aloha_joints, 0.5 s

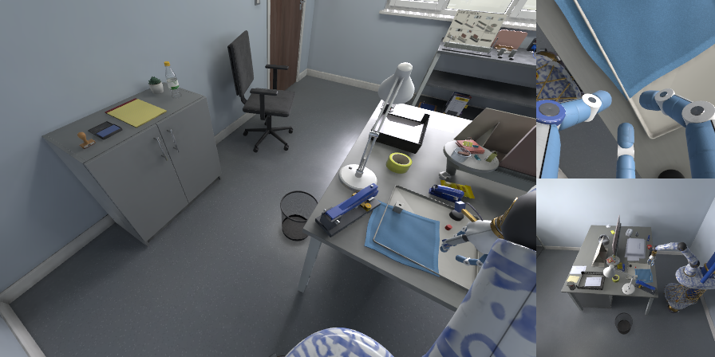R joints 0 38 -26 92 33 57 22, 562 -105 140, 9 19 -98, 49 -86 -12, 33, tips 0 -25 146, 21 12 147, -22 13 146. Torso joints 477. Base. Head 31 46. Camera 9 193 763, 59 36 -72, 52 -85 0
[-0.007, 0.659, -0.445, 1.602, 0.578, 0.997, 0.378, 0.23, 0.000, -0.025, 0.146, 0.021, 0.012, 0.147, -0.022, 0.013, 0.146, 0.477, 0.000, 0.000, 0.000, 0.550, 0.799]

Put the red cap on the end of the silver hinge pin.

[-0.095, 0.745, -0.552, 1.475, 0.408, 1.039, 0.372, 0.24, 0.000, -0.025, 0.146, 0.021, 0.012, 0.147, -0.021, 0.012, 0.146, 0.478, 0.000, 0.000, 0.000, 0.549, 0.799]
